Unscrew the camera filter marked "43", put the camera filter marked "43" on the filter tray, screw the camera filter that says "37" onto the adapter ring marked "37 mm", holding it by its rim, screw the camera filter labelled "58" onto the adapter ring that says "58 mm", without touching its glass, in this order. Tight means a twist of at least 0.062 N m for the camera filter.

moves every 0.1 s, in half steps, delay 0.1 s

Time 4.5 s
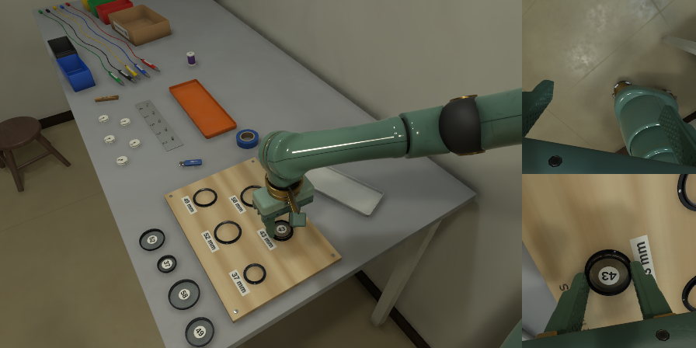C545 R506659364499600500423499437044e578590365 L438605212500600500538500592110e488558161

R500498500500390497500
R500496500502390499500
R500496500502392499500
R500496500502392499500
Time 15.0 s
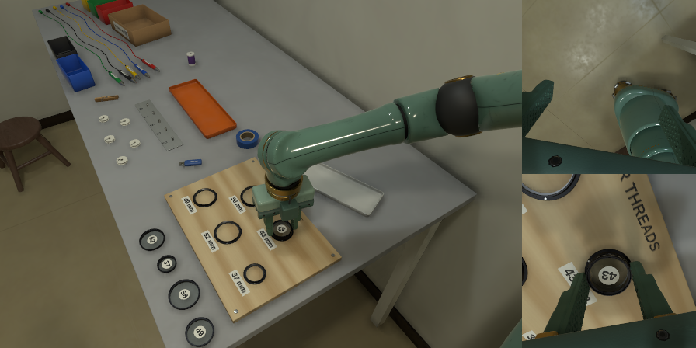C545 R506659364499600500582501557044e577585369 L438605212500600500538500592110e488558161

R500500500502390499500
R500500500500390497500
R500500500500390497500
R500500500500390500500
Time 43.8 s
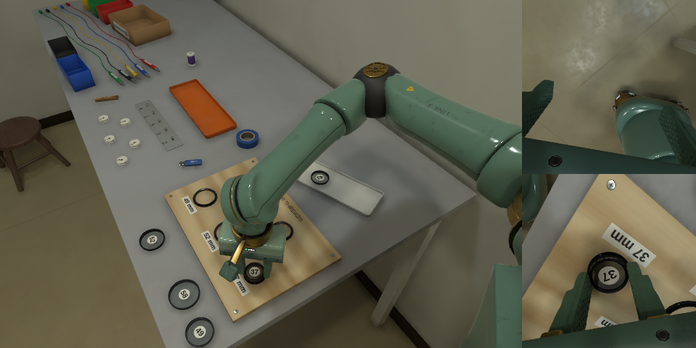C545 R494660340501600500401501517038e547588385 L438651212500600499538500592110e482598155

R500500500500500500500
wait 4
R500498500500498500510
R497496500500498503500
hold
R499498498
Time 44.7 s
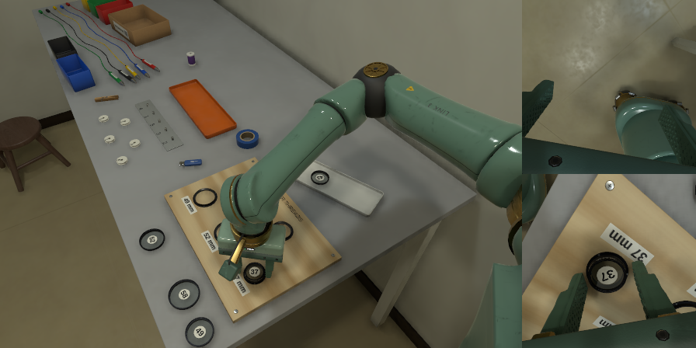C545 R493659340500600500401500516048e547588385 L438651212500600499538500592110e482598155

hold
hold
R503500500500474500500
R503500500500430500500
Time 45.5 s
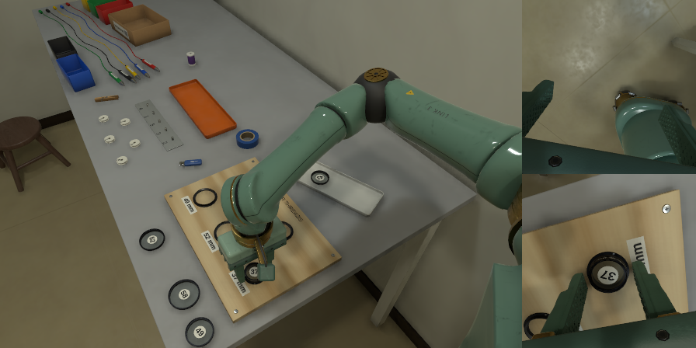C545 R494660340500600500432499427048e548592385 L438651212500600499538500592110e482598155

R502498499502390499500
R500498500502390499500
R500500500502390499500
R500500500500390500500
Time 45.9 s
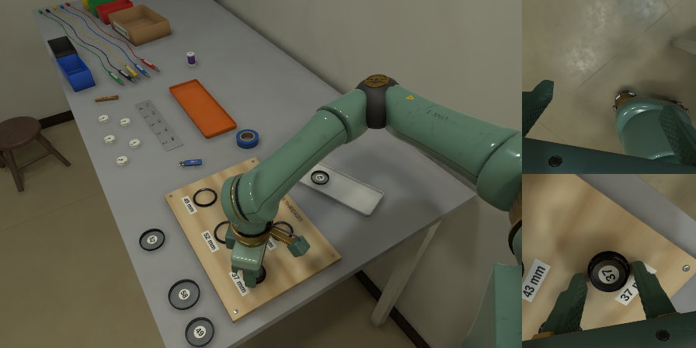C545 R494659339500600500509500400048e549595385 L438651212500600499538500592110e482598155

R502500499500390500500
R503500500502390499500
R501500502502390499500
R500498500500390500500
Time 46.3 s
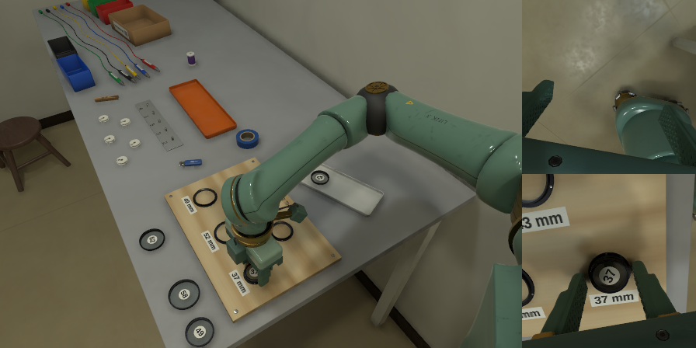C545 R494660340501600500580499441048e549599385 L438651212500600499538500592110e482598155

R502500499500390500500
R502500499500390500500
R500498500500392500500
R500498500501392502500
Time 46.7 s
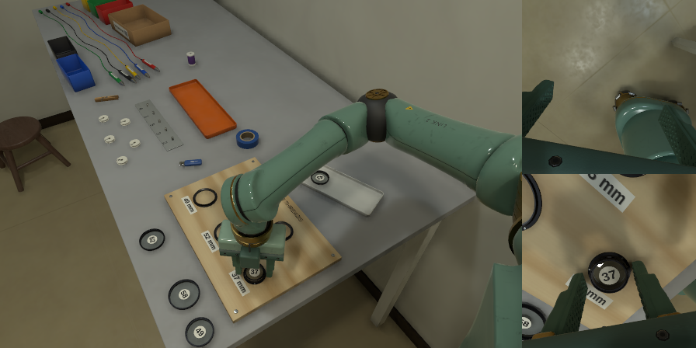C545 R494659340500600499600500510048e550602384 L438651212500600499538500592110e482598155

R500500500501390502500e503524495
R502500499502390499500
R502500499502390499500
R500498500500390500500
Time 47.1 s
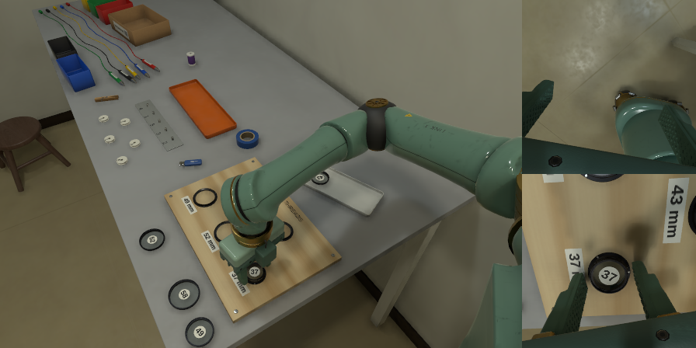C545 R493659340500600500559500581048e551606383 L438651212500600499538500592110e482598155

R500498500500390500500
R500500500500390500500
R502500499500390500500
R503498500500390500500e505524491
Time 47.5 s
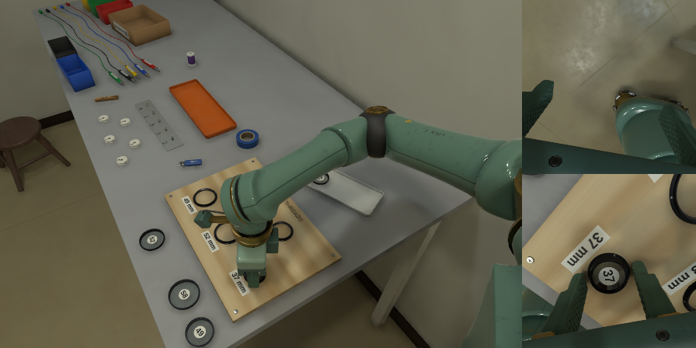C545 R493659339500600500479500598048e551610382 L438651212500600499538500592110e482598155

R503498500500390500500
R500500500500392500500
R500500500500404500500
R500500500500426500500
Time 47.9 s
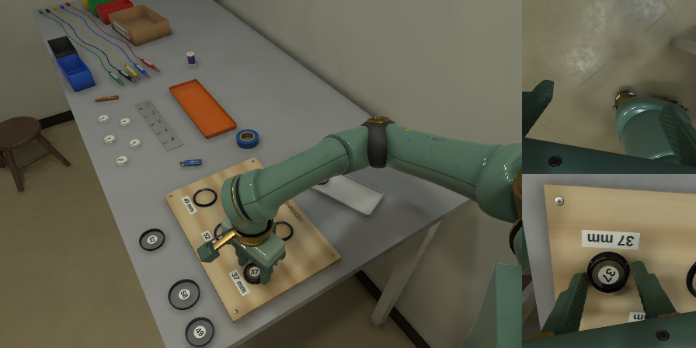C545 R493659340500600500415500553048e552615380 L438651212500600499538500592110e482598155

R502500499500442500500
R502500499502446499500e502540480
R502500499502456499500e505568462
hold
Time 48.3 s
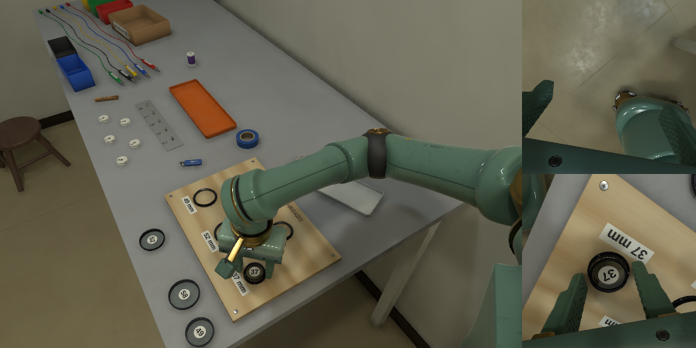C545 R493659339500600500401500515048e553623376 L438651212500600499538500592110e482598155

R501500502500496500500
hold
hold
R502498499500502500496
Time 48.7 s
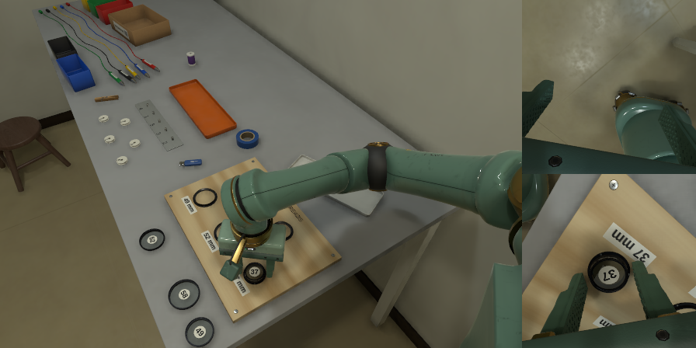C545 R493659340500600500401500513048e553624375 L438651212500600499538500592110e482598155

hold
R502500499500500500496
R500500500
R500498500500500500496
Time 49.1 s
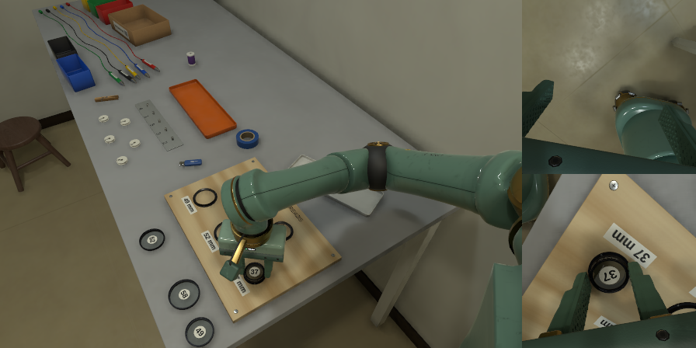C545 R493659339500600500401500514040e553624375 L438651212500600499538500592110e482598155

hold
R502498499500500500496
hold
R502498499500522500496e500502500
R500498500501568502500
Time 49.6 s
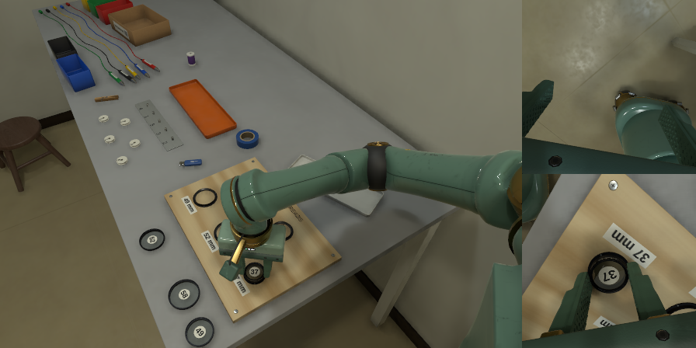C545 R493659340500600500402500520038e553624375 L438651212500600499538500592110e482598155

R500498500501602502505
R500498500500612500500
R500498500500614500500
R500498500501614502500e500480510
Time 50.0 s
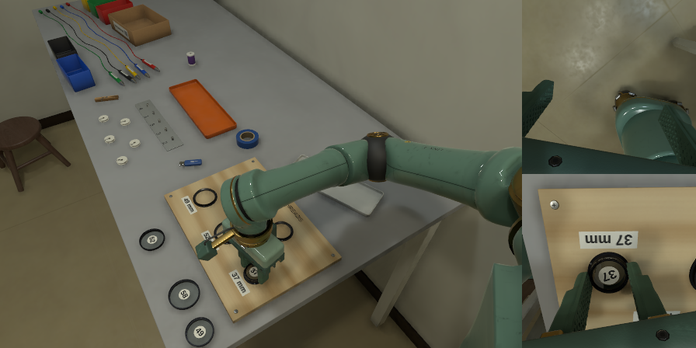C545 R493660339500600500448501585038e553619378 L438651212500600499538500592110e482598155

R500498500501614502500
R500498500501614502500
R500498500501614502500
R500498500500614500500
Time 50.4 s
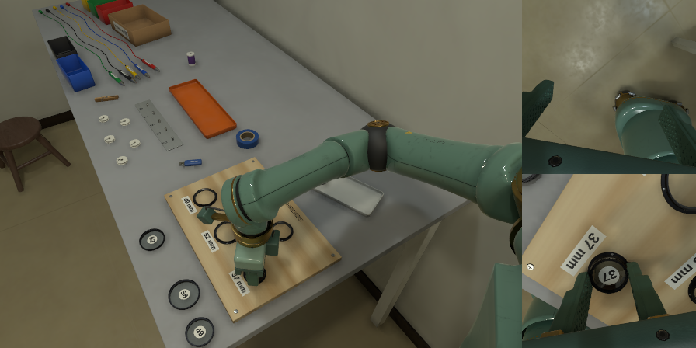C545 R493660339500600500532500595038e552614381 L438651212500600499538500592110e482598155

R500498500500614500500
R500498500500614500500e498484507
R500498500500614500500
R500498500500614500500
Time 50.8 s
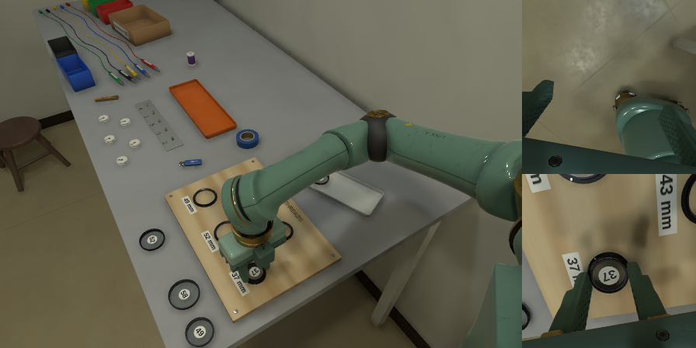C545 R494660339500600500593500536038e552610382 L438651212500600499538500592110e482598155

R500498500501614502500
R500498500501614502500
R500498500500614500500
R500498500498614501500
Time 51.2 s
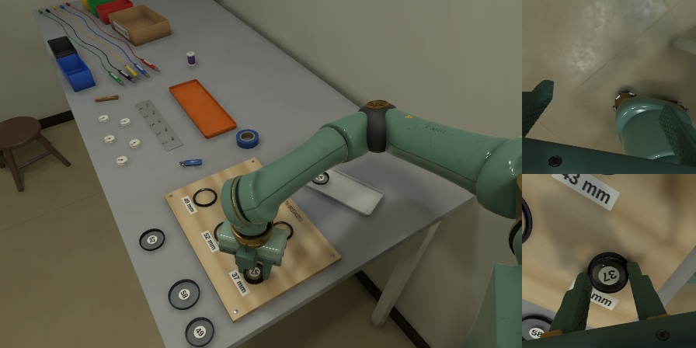C545 R494660339500600500588500452038e551605383 L438651212500600499538500592110e482598155

R501498502500614503500
R501498502500614500500
R501498502500614500500e497488503
R501498502500614500500
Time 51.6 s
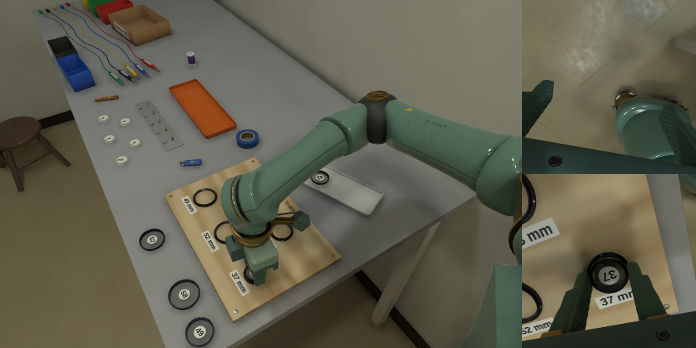C545 R494660339500600500520500402038e550602384 L438651212500600499538500592110e482598155

R500498500500614500500
R500498500501614502500
R500498500500614503500
R501498502498614501500
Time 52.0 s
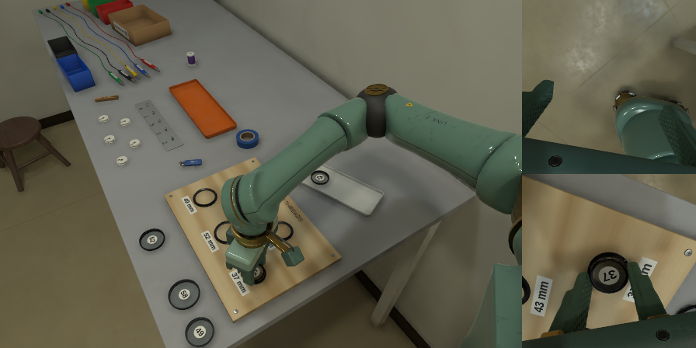C545 R494660339500600500437500422038e549598385 L438651212500600499538500592110e482598155

R501498502498614501500
R501498502498616501500
R500498500500598503500
R500498500501564502500
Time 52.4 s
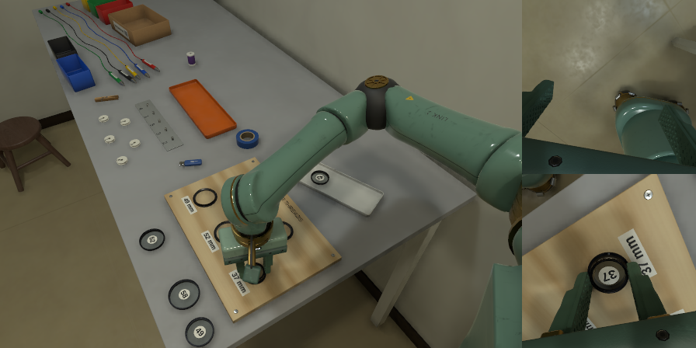C545 R494660339500600500400500493038e549594385 L438651212500600499538500592110e482598155

R500498500500538500500
R500498497498528501500e487450497
R500498497498522501500e479416494
R500498500500514500500
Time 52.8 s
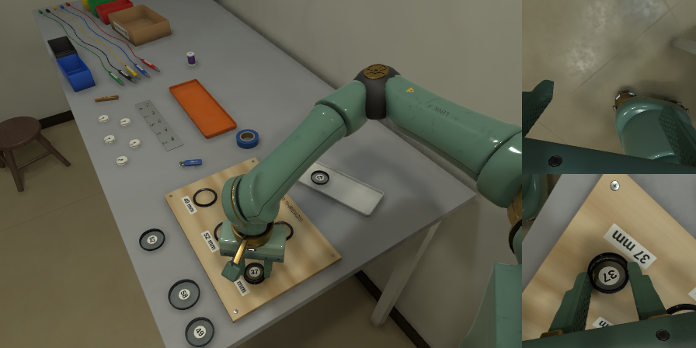C545 R494660339500600500402500518038e546584385 L438651212500600499538500592110e482598155

hold
hold
hold
R501496502501500502531
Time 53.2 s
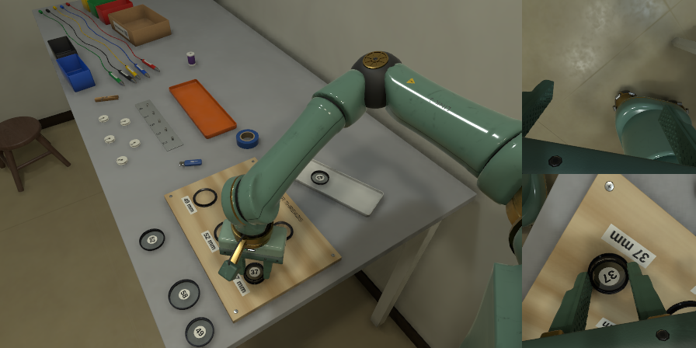C545 R494660339500600499402500519038e546583384 L438651212500600499538500592110e482598155

hold
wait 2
R500500500
hold
R502492499e496488498
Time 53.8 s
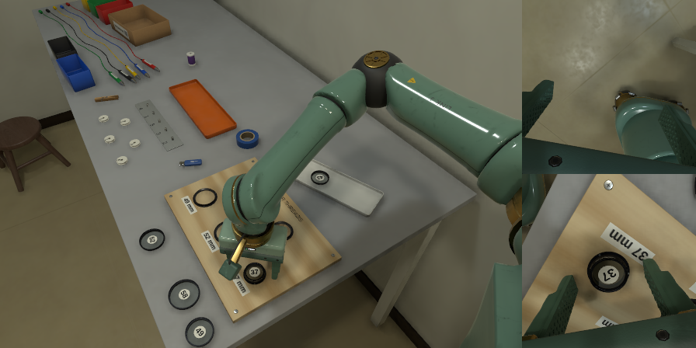C545 R494660340500600500402500519069e546583384 L438651212500600499538500592110e482598155

R502474499e499474498
R488460494500480500500e493474495
R461456490500436500500
R435464483502402499500
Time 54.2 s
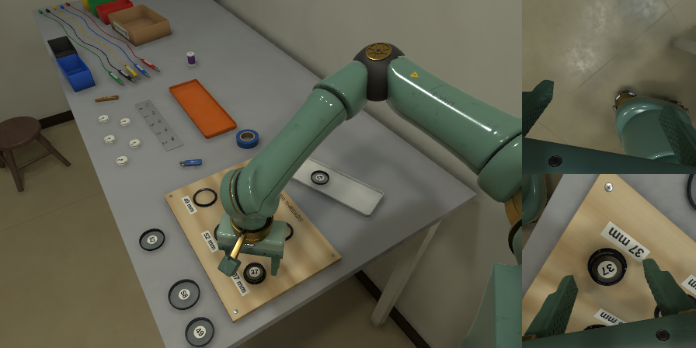C545 R490653338499600500400499497069e544578383 L438651212500600499538500592110e482598155

R414476477502392499500
R406492473502390499500
R405506472502390499500
R416518476500390500500
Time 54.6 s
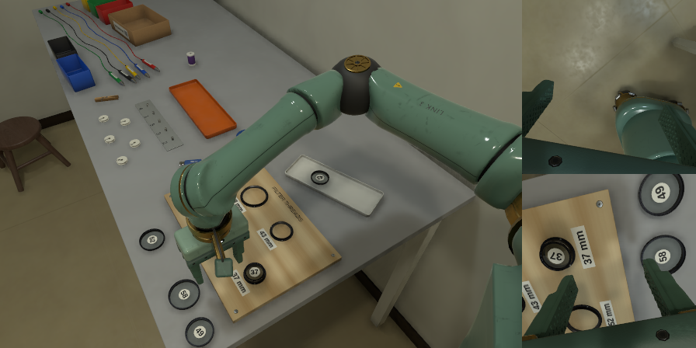C545 R470650333501600500435501424069e529584371 L438651212500600499538501592110e482598155

R438526481501390502500
R463524489501412502500
R485512497501456502500
hold
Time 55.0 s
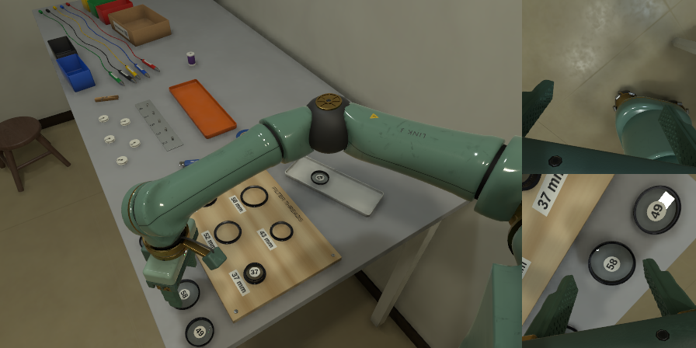C545 R460654330501600500490500401069e524591363 L438651212500600499538501592110e482598155

hold
hold
hold
R500524500
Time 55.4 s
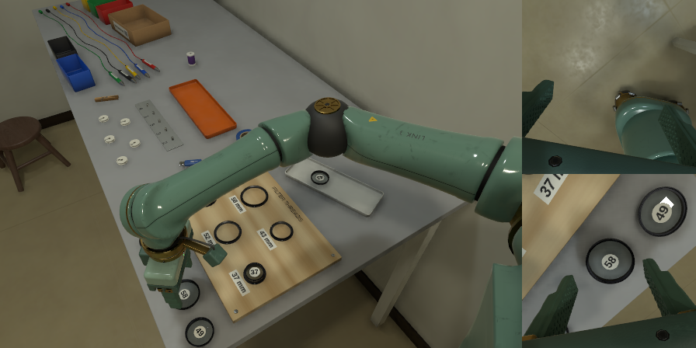C545 R460655330500600500491500400069e524591364 L438651212500600499538500592110e482598155

R499546498
R500544497
R502528499
R502514499
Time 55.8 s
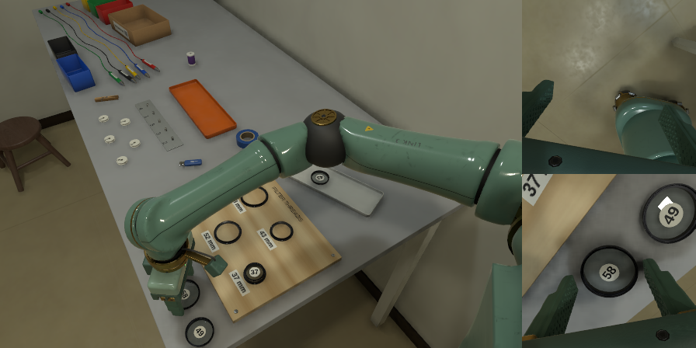C545 R460664330500600500491500400069e523596362 L438651212500600499538500592110e482598155

hold
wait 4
R501496502
hold
hold
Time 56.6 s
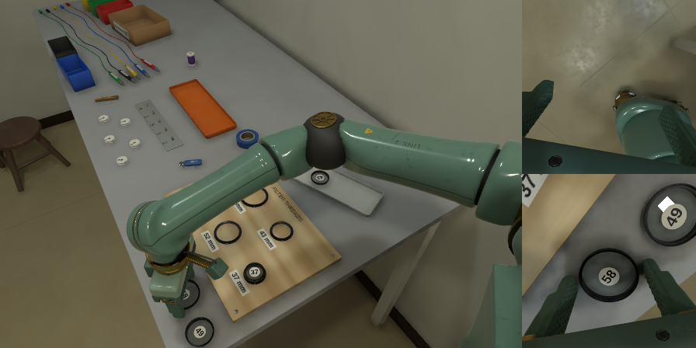C545 R460663330500600500491500400069e524596362 L438651212500600499538500592110e482598155

hold
R502500499500500500495
hold
R502498499500500500495
R500498500500500500495
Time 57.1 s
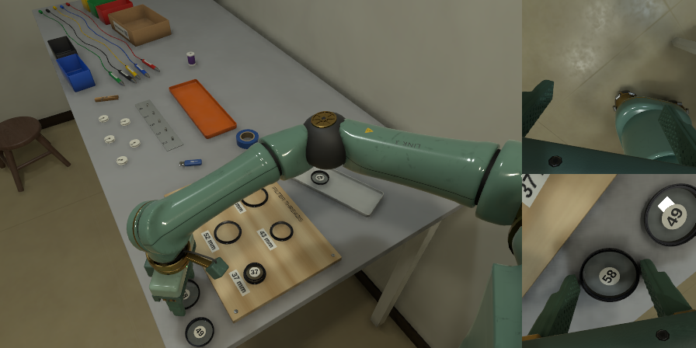C545 R460663330500600500491500400062e524596362 L438651212500600499538500592110e482598155

R500498500498500501495
R502498499498500501495
hold
R500500500500500500495
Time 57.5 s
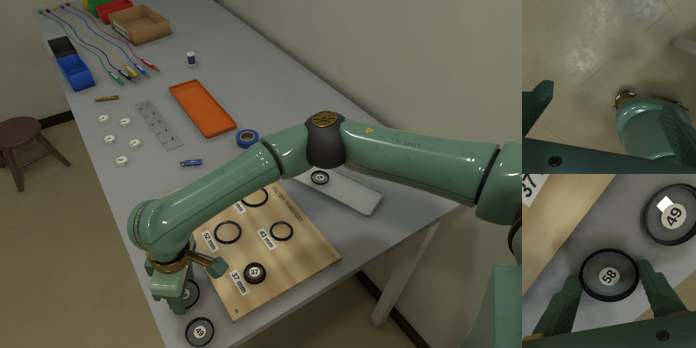C545 R460663330500600500491499400059e524597363 L438651212500600499538500592110e482598155

R500490500
R502472499
R506462511500476500500
R515466524502434499500
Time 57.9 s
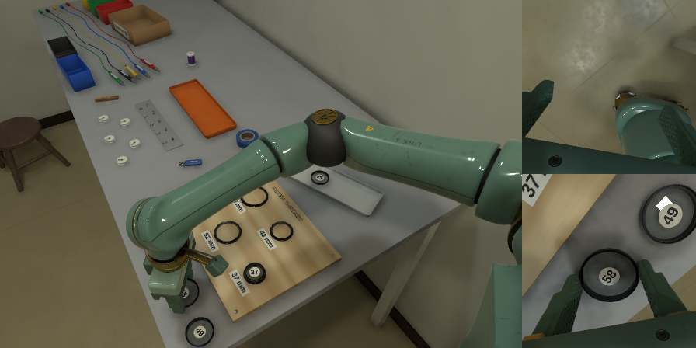C545 R460660330500600500494500400059e524594364 L438651212500600499538500592110e482598155

R523470541502406499500
R529474551502398499500
R531478554502398499500
R533482556500398497500
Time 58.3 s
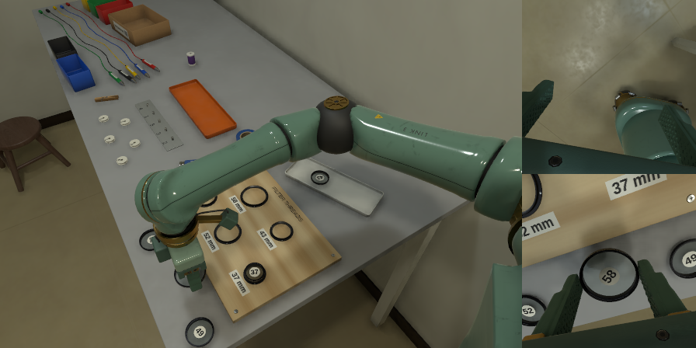C545 R465653340499600500560500420059e532595372 L438651212500600499538500592110e482598155

R534484558500398497500
R534486558500396500500
R534488558500396500500
R535490559502398499500
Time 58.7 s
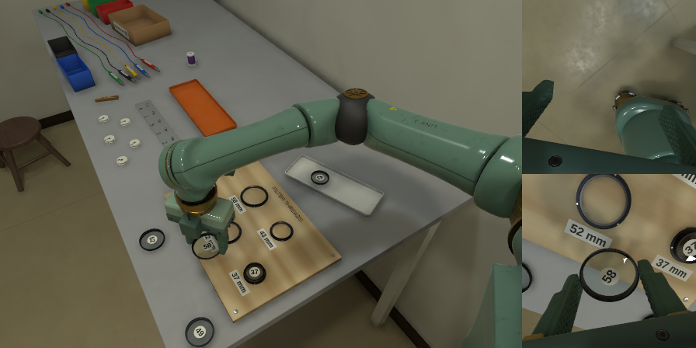C545 R473650354499600499600501496059e541597380 L438651212500600499538500592110e482598155

R535492559502398499500
R534494558502396499500
R532494559502396499500
R535496559500398500500
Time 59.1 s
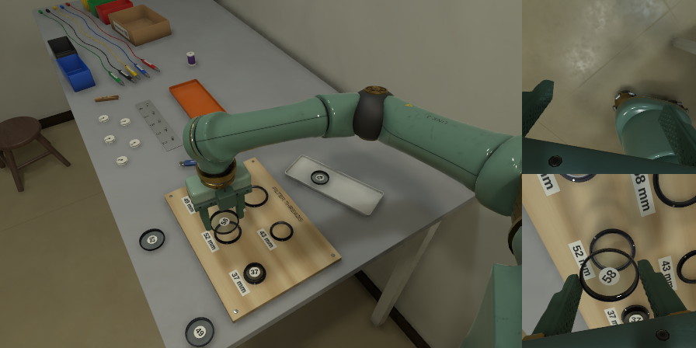C545 R480648365500600500580500560059e550600385 L438651212500600499538500592110e482598155

R535498559499398498500
R535500559502396499500
R535502559502396499500
R534506558500398500500
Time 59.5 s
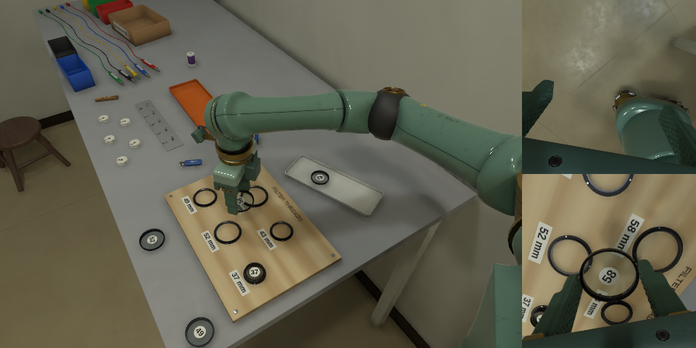C545 R487648378500600500514500599059e559603388 L438651212500600499538500592110e482598155

R530510550499398498500
R523512538500396500500
R512510521500420500500
R505504509502462499500
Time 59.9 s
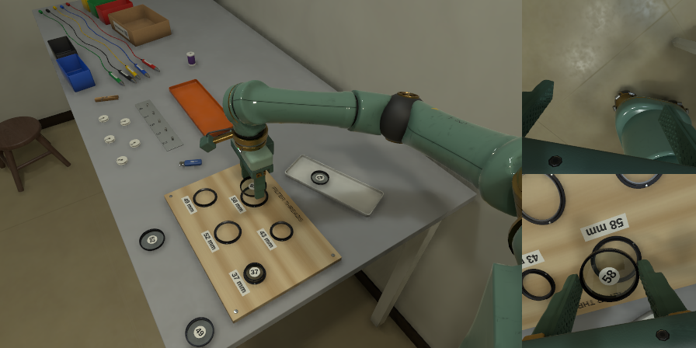C545 R492651388500600499441500581059e564607389 L438651212500600499538500592110e482598155

R501500502
hold
hold
hold
R500514500e499516493
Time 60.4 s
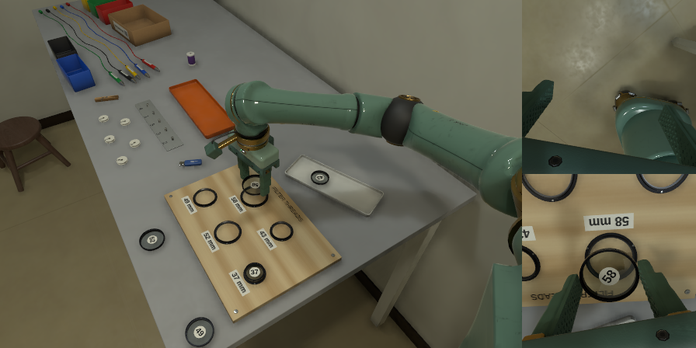C545 R493651389500600500434500575059e564607389 L438651212500600499538500592110e482598155

R498528501e497532487
R497532500e496542483
R499528498500500500500e495546478
R502522499e496538480
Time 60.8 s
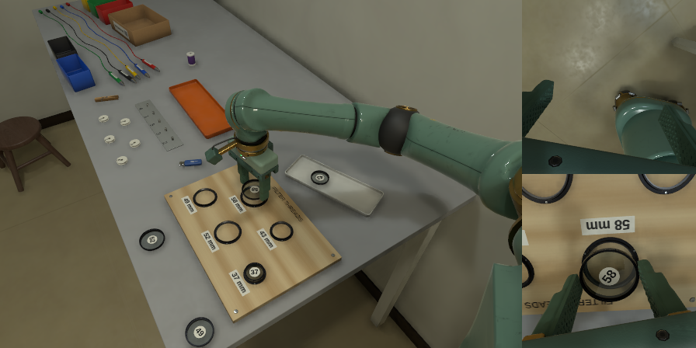C545 R492657389500600500434500575059e563616385 L438651212500600499538500592110e482598155

R503514500500508500500e499524486
R501506502500548500500e500506497
R503502497500590500500
R503502497502610499500
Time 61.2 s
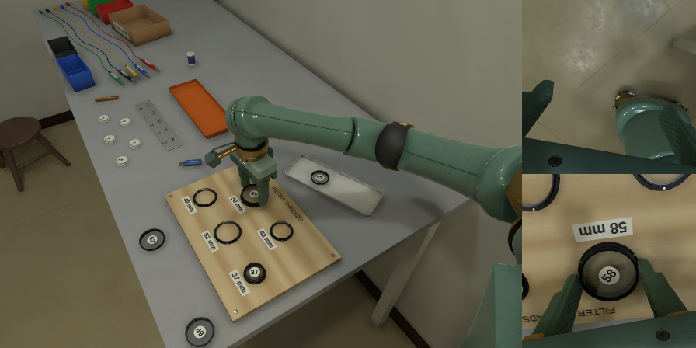C545 R492659389500600500455500589059e563618384 L438651212500600499538500592110e482598155

R503502497502614499500
R503502497501614502500
R503502497501614502500
R503502497502614499500
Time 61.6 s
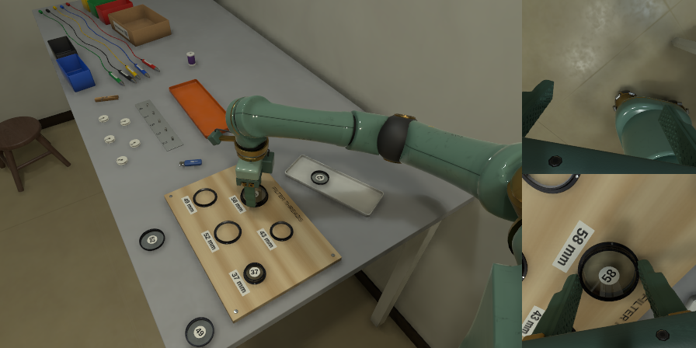C545 R492659389499600500538500593059e564614386 L438651212500600499538500592110e482598155

R503500497499614498500
R503500497500614500500
R502500499500614500500
R502500499500614500500
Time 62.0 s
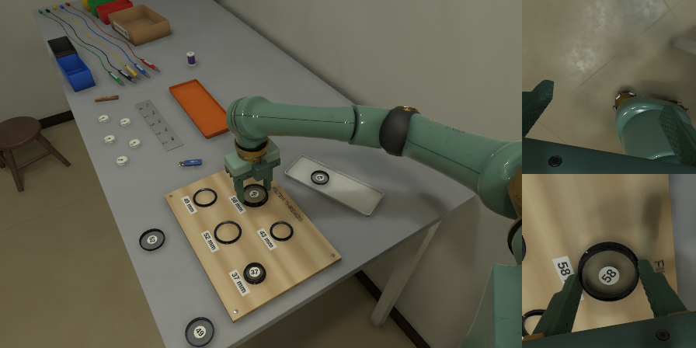C545 R492659389499600500595500531059e564611387 L438651212500600499538500592110e482598155

R502500499500614500500
R502500499500612500500
R502500499500612500500
R500500497501612502500
